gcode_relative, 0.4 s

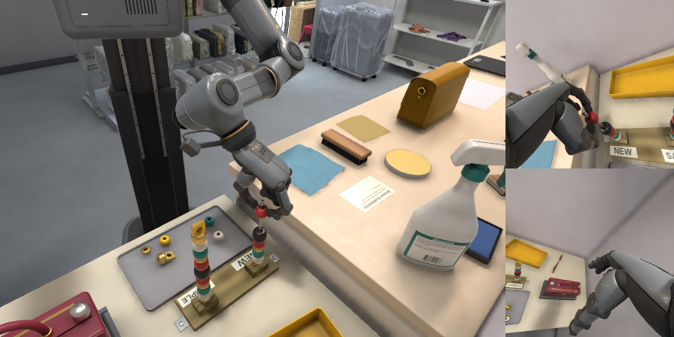R 550 -130 551, 0 0 -100, 100 0 0, 96, tips 17 -13 122, 29 106 123, 6 107 125, -18 107 121. L 581 235 186, 3 0 -100, -59 -81 -2, 10, tips 17 -28 108, 25 -63 109, 6 -45 63, -13 -42 57. Base. Camera 977 97 606, -76 22 -61, 24 97 4

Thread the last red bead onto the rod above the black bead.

T2 G91 G1 X0.0 Y0.9 Z-36.8 A-1.2 B-1.5 C0.1 S0.0
